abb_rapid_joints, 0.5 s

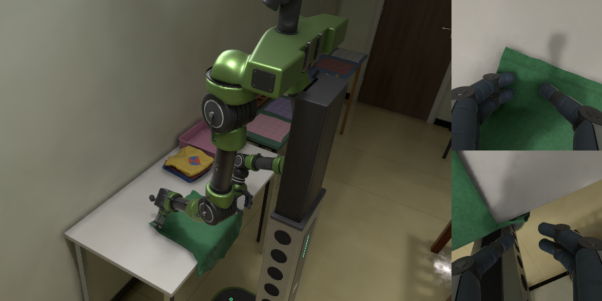R joints 13 -28 95 29 -79 89, 184 -219 34, -28 -14 -95, -24 -95 21, 30, tips 0 -24 145, 12 23 146, -12 23 146. L joints -18 -3 70 49 -42 82, 452 54 22, 28 0 -96, 17 -98 5, 30, tips 0 24 145, 12 -23 146, -12 -23 146. Torso joints 819. Base. Camera -393 1144 1328, 38 -74 -55, -86 -50 8
T_ROB_R: MoveAbsJ [12.7,-28.4,94.8,29.1,-78.7,88.9], vmax, fine, tool0;
T_ROB_R: g_MoveTo 29.6;
T_ROB_R: Set_thumb [0.0,-24.1,145.4];
T_ROB_R: Set_index [11.5,22.8,146.3];
T_ROB_R: Set_middle [-11.5,22.6,146.1];
T_ROB_L: MoveAbsJ [-18.0,-3.5,69.9,48.6,-42.3,82.0], vmax, fine, tool0;
T_ROB_L: g_MoveTo 30.5;
T_ROB_L: Set_thumb [0.0,24.4,145.2];
T_ROB_L: Set_index [11.5,-23.3,146.4];
T_ROB_L: Set_middle [-11.5,-23.0,146.3];
Set_torso [818.8];
Set_base [0.0,0.0,0.0];

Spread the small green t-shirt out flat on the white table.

T_ROB_R: MoveAbsJ [12.7,-28.5,94.9,29.0,-78.9,89.0], vmax, fine, tool0;
T_ROB_R: g_MoveTo 29.9;
T_ROB_R: Set_thumb [0.0,-24.0,145.4];
T_ROB_R: Set_index [11.5,23.1,146.3];
T_ROB_R: Set_middle [-11.5,23.0,146.1];
T_ROB_L: MoveAbsJ [-17.9,-3.4,69.6,48.9,-42.2,81.5], vmax, fine, tool0;
T_ROB_L: g_MoveTo 31.8;
T_ROB_L: Set_thumb [0.0,24.9,145.6];
T_ROB_L: Set_index [11.5,-24.0,147.1];
T_ROB_L: Set_middle [-11.5,-26.0,148.3];
